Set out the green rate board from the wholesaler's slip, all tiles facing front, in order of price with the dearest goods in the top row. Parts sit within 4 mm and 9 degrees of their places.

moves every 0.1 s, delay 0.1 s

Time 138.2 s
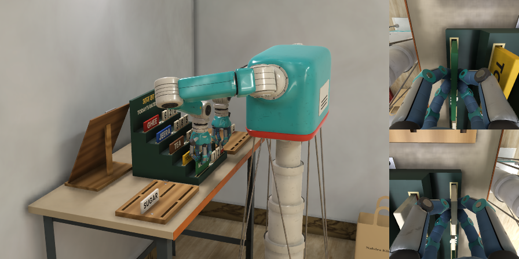C516 R527682825500600500539500408009t500489622i511500622m500511622r489500622e561621887 L504682767500600500408500461009t500511622i511500623m500489622r489500622e477599707

R501500500 L501500500
R500501499e499498500 L500502499500499500500
R500503499 L500503499
R500504499 L501504499
R501505500 L501504499
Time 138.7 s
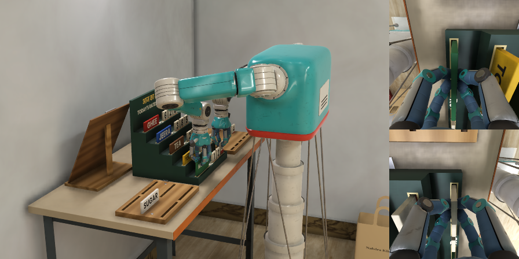C516 R527683824500600500539500408009t500489622i511500622m500511622r489500622e561620887 L503683767500600500408500460009t500511622i511500623m500489622r489500622e477599707

R501504500 L501504500
R501504500 L501505500
R501505500i478499486r521499486 L501505499i478501486r522501486
R501504499 L500504499
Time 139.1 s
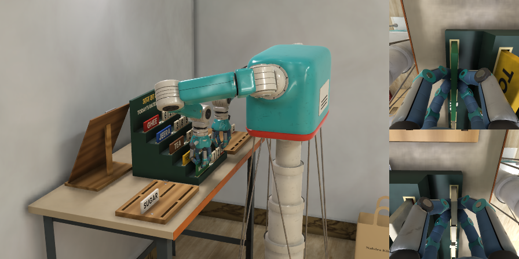C516 R527686825500600500539500408009t500489622i511500622m500511622r489500622e561621887 L504686767500600500408500460009t500511622i511500623m500489622r489500622e477601707

R501502499i478499486r521499486 Li478501486r522501486
Ri478499486r521499486 Li478501486r522501486
Ri478499486r521499486 Li478501486r522501486
Ri478499486r521499486 Li478501486r522501486
Rt500510495i484499491m500485492r516499491 L501499500t500489494i484501491m500515492r516501491
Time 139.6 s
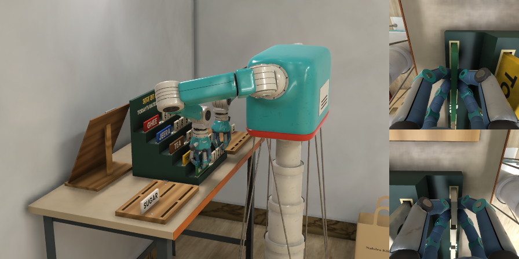C516 R527687824500600500539500408009t500489622i511500622m500511622r489500622e561622887 L503687767500600500408500460009t500511622i511500623m500489622r489500622e477602707

Rt500503499i495500498m500495498r505500498 Lt500497499i495500498m500505498r505500498
Rt500499500i501500500m500501500r499500500 Lt500501500i501500500m500499500r499500500
Rt500498500i502500500m500502500r498500500 Lt500502500i502500500m500498500r498500500
Rt500497499i503500499m500503499r497500499 Lt500503499i503500499m500497499r497500499
Rt500496500i505500500m500504500r496500500 Lt500504500i505500500m500496500r495500500
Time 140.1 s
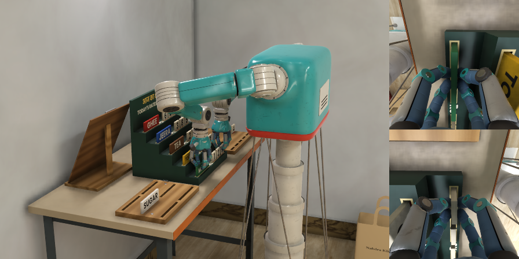C516 R527687824500600500539500408013t500487623i513500623m500513622r487500623e561622887 L503687767500600500408500460014t500513623i513500623m500487623r487500623e477602707

Rt500490500i511500500m500510500r490500500 Lt500510500i511500500m500490500r490500500
Rt500492501m500509501 Lt500508500i509500500
Ri506500501m500506501r494500501 Lt500505500i506500500m500494500
Lm500498501r498500501
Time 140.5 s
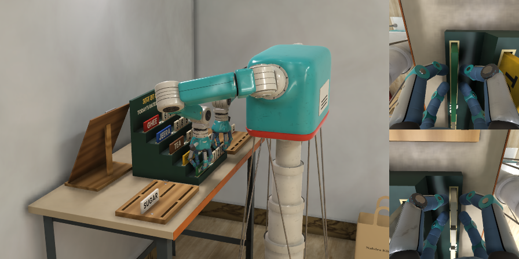C516 R527687824500600500539500408029t500478623i521500623m500521622r479500622e561622887 L503687767500600500408500460030t500522623i521500623m500479622r479500623e477602707

R501497500 L501497500
R501491500 L501489499
R501483501 L500481497e498486498
R504475505 L498474490e497478489
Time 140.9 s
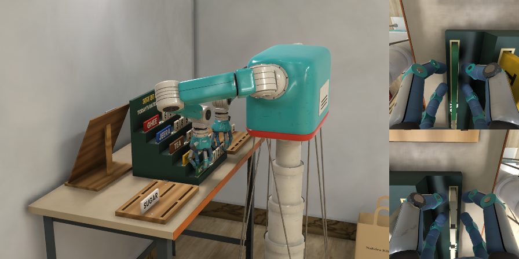C516 R527686824500600500539500408033t500477623i524500624m500523623r476500623e561622887 L504685767500600500408500460033t500523623i524500623m500477623r477500623e477601707

R509470511 L496471481
R516470519 L494471469
R521473527 L492473459
R523474533 L491475454
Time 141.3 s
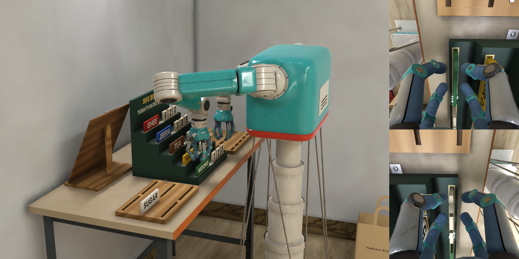C516 R531675829500600500539500408033t500477623i524500624m500523623r476500623e564615893 L502674759500600500408500460033t500523623i524500623m500477623r477500624e476591698

R523474534 L491476454
R520477532 L492477457e518473452
R516480527 L493480463500501500500
R511486520 L495485473
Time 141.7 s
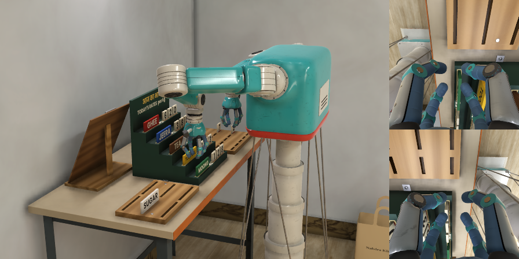C516 R540664843500600500539500408033t500477623i524500624m500523623r476500623e579605904 L497664739500600500408500460033t500523623i524500623m500477623r477500624e482581675

R507490512 L497490482
R503495506500500500500 L498495491
hold
hold
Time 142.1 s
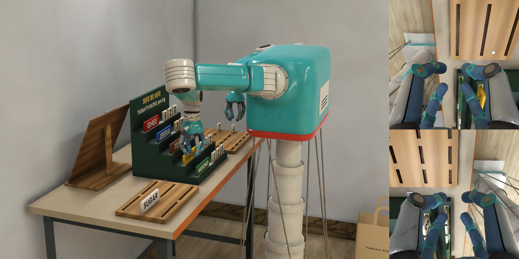C516 R544660849500600500539500408033t500477623i524500624m500523623r476500623e586600907 L496660731500600500408500461033t500523623i524500623m500477623r477500624e488576665

hold
hold
hold
hold
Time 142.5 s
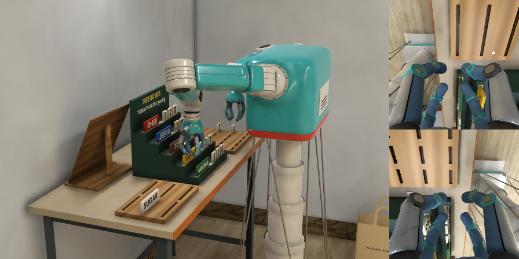C516 R544660849500600500539500408033t500477623i524500624m500523623r476500623e586600907 L496660731500600500408500461033t500523623i524500623m500477623r477500624e488576666

hold
hold
hold
hold
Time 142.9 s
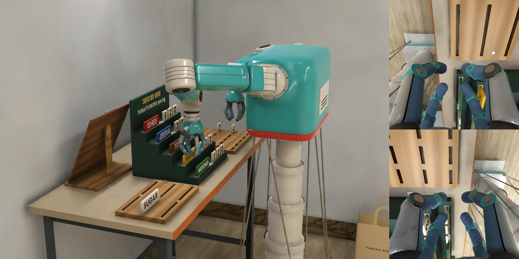C516 R544660849500600500539500408033t500477623i524500624m500523623r476500623e586600907 L495660731500600500408500461033t500523623i524500623m500477623r477500624e488576666

done
